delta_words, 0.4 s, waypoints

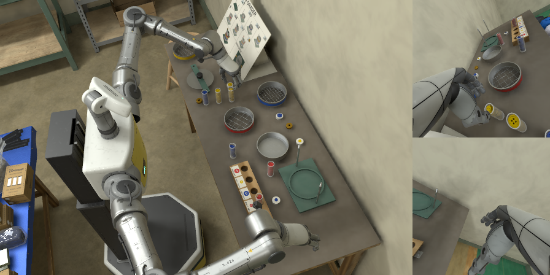R 146 1294 487, 0 100 0, 99 0 10, 104, tips 9 -10 133, 25 112 135, 7 113 135, -11 113 131. L -34 1471 1343, 0 100 -1, -80 1 60, 43, tips 14 -21 134, 26 -80 135, 7 -81 135, -11 -43 71. Base. Camera 1597, -8 81 58, 99 10 0

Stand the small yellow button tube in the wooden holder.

R right 0 tipaway 0 L left 1 down 7 away 6 tipaway 1 open 1t500500500i500500500r500500500 B500500500
